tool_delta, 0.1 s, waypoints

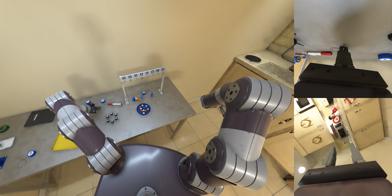R 530 447 352, 96 18 22, -23 96 18, 46. L -442 762 494, 26 77 59, -91 0 41, 2. Base. Head 9 51. Camera 781, 0 78 63, 100 0 0

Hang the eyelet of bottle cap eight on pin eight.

R501500500500500500500 L475502477499500499498 B500500499 E499500
